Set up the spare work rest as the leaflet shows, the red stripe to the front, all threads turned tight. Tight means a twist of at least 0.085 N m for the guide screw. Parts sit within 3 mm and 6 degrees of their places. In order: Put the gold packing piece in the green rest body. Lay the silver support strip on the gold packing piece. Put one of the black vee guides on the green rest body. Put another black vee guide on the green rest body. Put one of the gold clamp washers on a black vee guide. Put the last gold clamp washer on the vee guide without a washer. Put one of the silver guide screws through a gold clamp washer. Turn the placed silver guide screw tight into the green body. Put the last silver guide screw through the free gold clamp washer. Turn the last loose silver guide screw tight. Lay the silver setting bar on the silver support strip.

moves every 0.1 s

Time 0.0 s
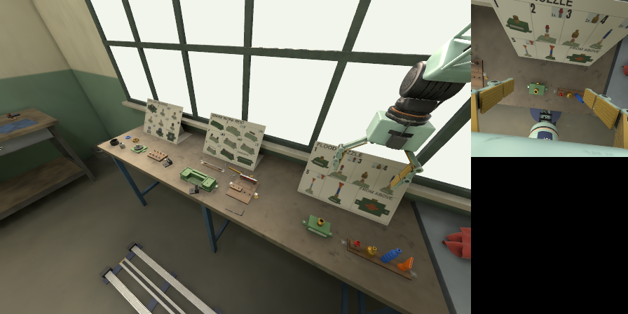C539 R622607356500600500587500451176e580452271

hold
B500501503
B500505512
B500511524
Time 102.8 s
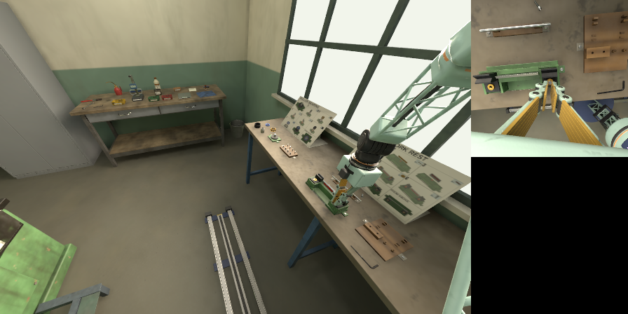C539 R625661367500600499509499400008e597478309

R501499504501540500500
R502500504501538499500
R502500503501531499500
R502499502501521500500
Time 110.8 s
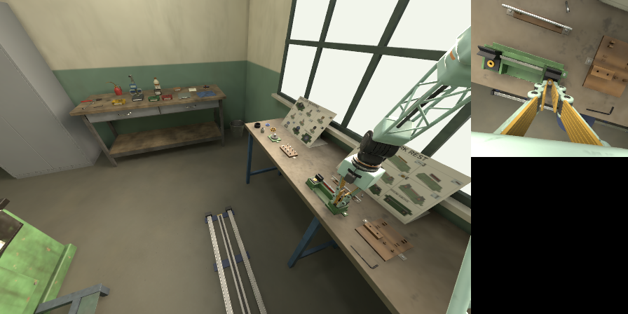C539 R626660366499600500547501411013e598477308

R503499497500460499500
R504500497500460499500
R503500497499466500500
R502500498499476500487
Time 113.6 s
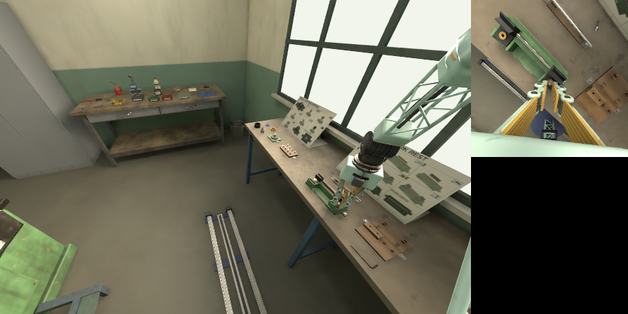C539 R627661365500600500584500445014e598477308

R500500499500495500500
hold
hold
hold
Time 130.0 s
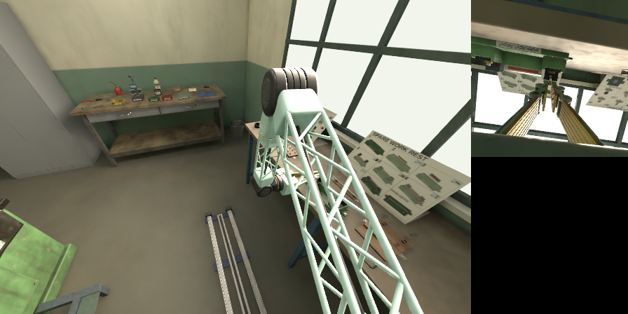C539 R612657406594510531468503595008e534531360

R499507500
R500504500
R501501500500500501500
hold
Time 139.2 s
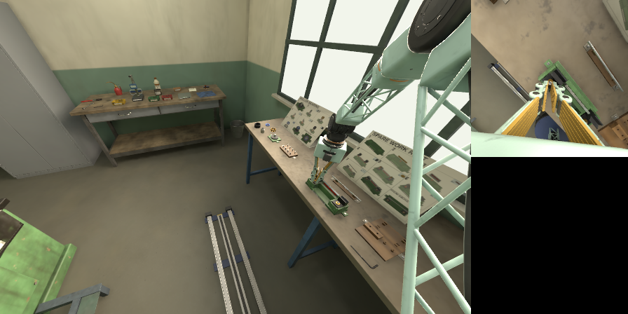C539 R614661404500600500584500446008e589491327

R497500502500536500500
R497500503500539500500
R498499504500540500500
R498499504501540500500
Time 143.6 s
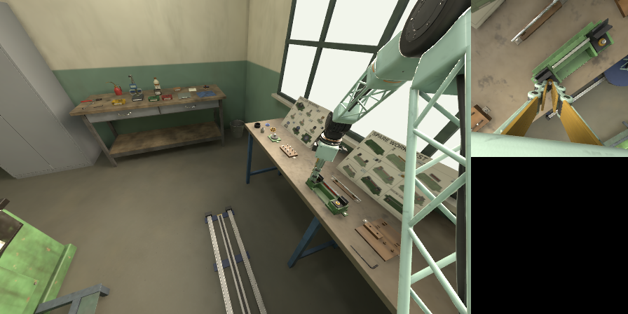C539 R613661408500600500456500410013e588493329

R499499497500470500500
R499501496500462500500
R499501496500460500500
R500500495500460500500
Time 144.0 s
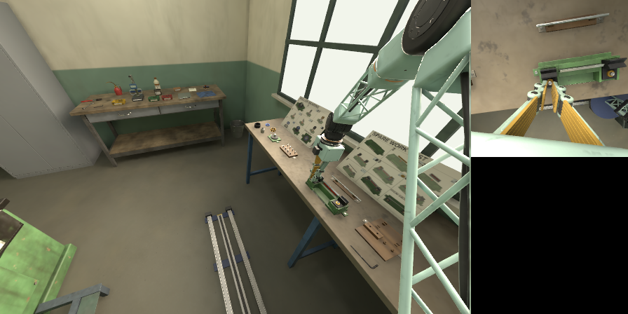C539 R612661407500600500511500401013e588492329

R501500496500460500500
R502500496500460500500
R502499496500460500500
R503500497500461500500
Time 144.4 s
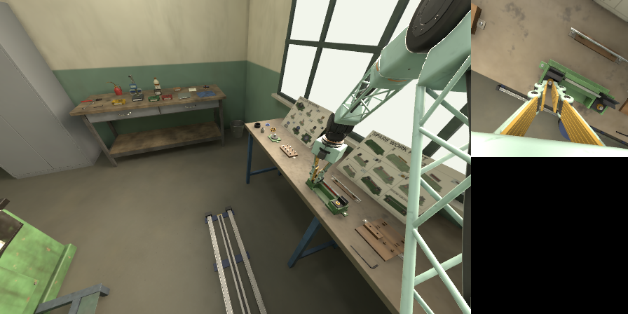C539 R613661405500600500567500426013e588491328

R503500497500462500500
R503500498500468500500
R502500499500476500487
R501500500500493500500
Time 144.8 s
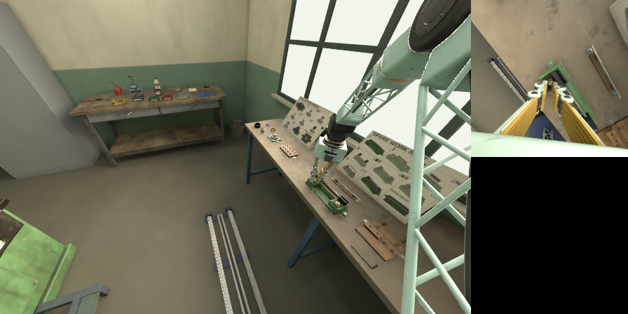C539 R614661404500600500592500460013e589491327

R499500500500511500500
R498500501500526500500
R497500502500535500500
R497500503500539500500
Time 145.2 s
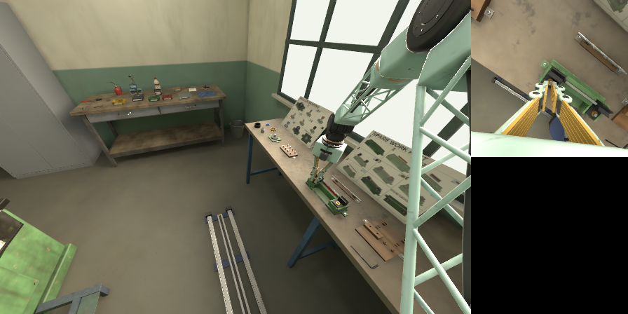C539 R613661405500600500573500431008e588491328

R497499503500539500500
R498499504500540501500
R499499504501540501500
R499499504501540500500
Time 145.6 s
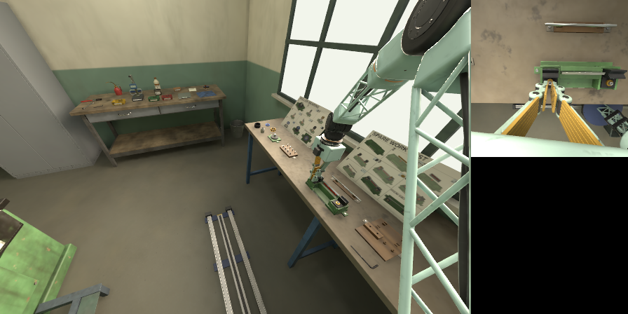C539 R612661406500600499519499402008e588492329

R500499504501540500500
R501499504501540500500
R501499504501535500500
R501499503501527499500
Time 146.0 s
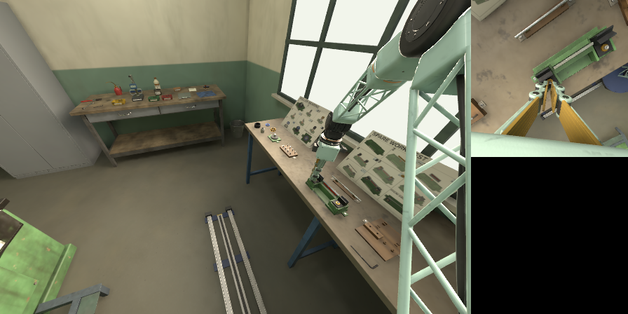C539 R613661408500600499457499410008e588493330

R501499502501518499500
hold
R500499500500501500500
hold
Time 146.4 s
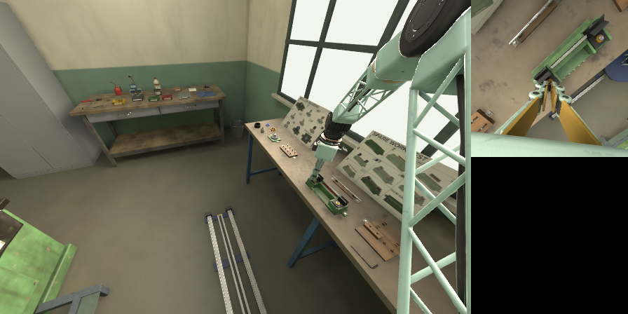C539 R613661409500600500447500415008e588493330

hold
hold
hold
hold
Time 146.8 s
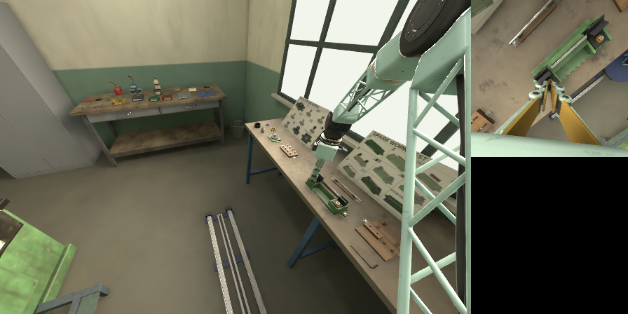C539 R613661409500600500447500415008e588493330

R500498500
hold
hold
R499498499500491500510
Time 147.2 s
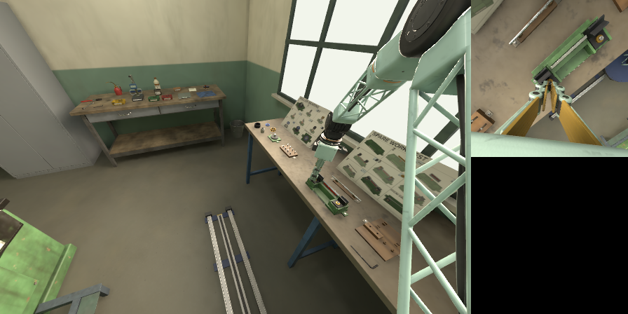C539 R613661409500600500449500414008e588493330

R499498498500481500505
R499498497500471500500
R499500496500463500500
R499501496500460500500
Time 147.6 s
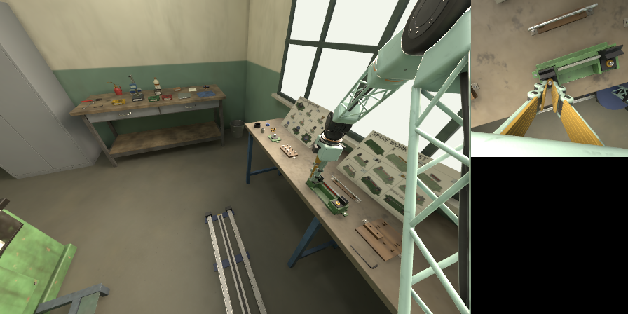C539 R612660407500600500495500400013e588492329

R500500495500460500500
R501500495500460500500
R502500496500460500500
R502500497500460500500
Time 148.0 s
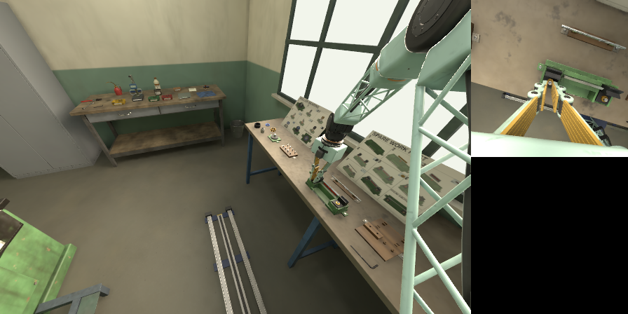C539 R613661405500600500554500416013e588491328

R503500497500461500500
R503500497500462500500
R503500497499467500500
R502500498499475500487
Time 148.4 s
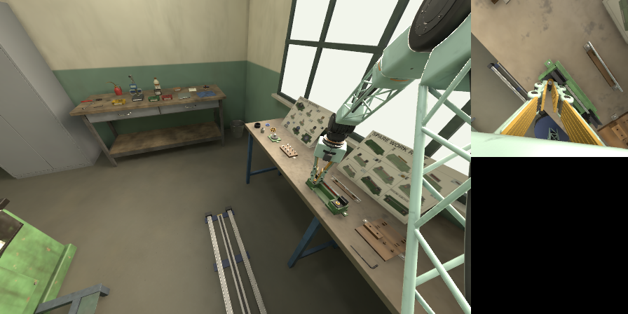C539 R614661404500600500589500455013e589490327

R501500500500492500500
R500500501500510500500
R498500501500524500500
R497500502500534500500
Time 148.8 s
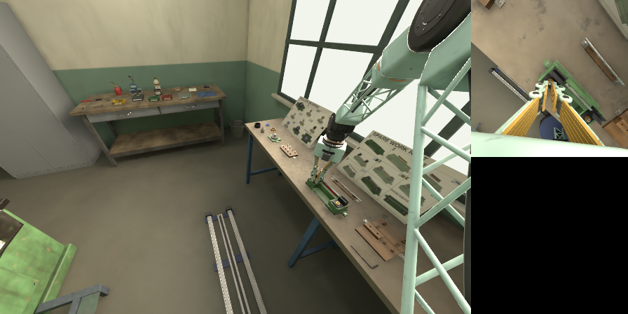C539 R614661405500600500579500438008e589491327

R497500503500539500500
R498500503500540500500
R498500504500540500500
R499500504501540500500
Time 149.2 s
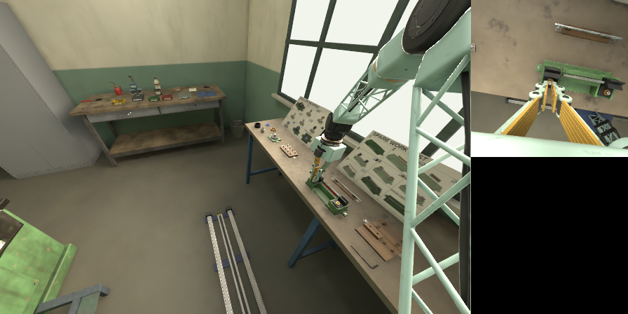C539 R612661406500600499528499404008e588491328

R499499504501540500500
R500499504501540500500
R501499504501540500500
R501499503501536500500
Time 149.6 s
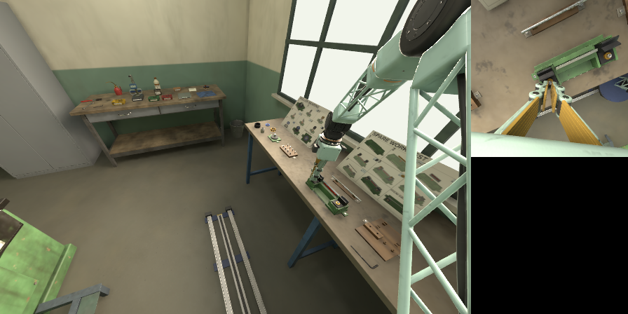C539 R612661408500600499468499405008e588492329

R501499503501528500500
R501499501501514499510
R500499499501496499505
R499499498500480500500
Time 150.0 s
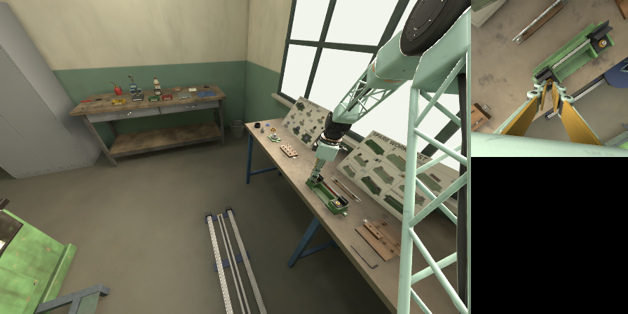C539 R613660408500600500459500409014e588492329

R499500497500468500500
R499501496500461500500
R500500495500459500500
R501500495500460500500
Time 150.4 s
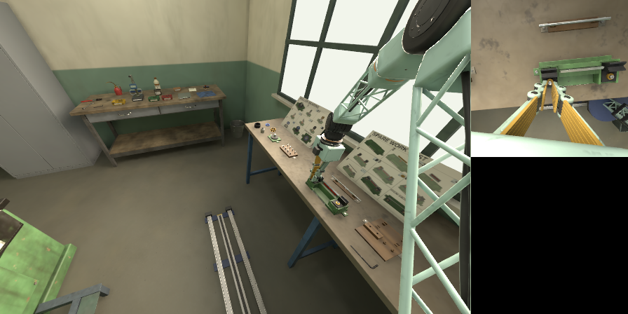C539 R613661407500600500516500401013e588491328

R501500496500460500500
R501500496500460500500
R502500497500460500500
R503500497500461500500
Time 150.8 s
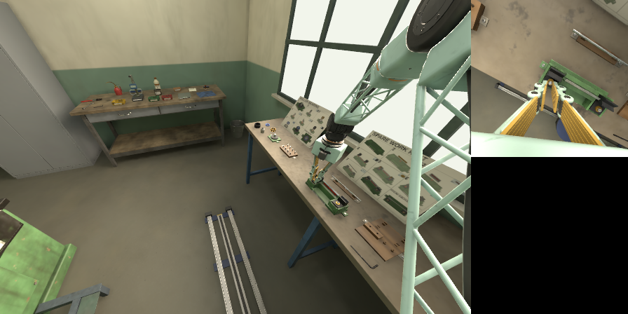C539 R613661405500600501570500429013e588491327

R503499497499464500500
R503500498499470500500
R502500499500480500486
R501500500500499500500
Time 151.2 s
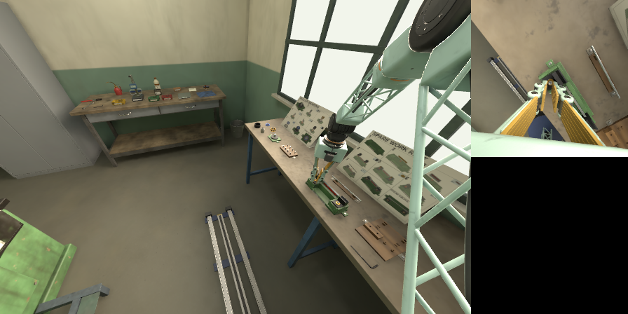C539 R614661404500600500592500460012e589490327

R499499501500516500500
R498500502500529500500
R497500503500536500500
R497500503500539500500
